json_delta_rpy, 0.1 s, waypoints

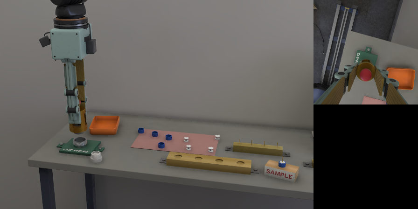R 815 -404 113, 0 0 -100, 13 -99 0, 48. Camera 332 643 544, 22 -91 -34, -97 -23 0

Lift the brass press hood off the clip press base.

{"arm": {"position": {"x": 14.5, "y": -17.8, "z": 0.8}, "rotation": {"roll": 0.1, "pitch": -0.2, "yaw": -7.8}, "grip": 0.23}}
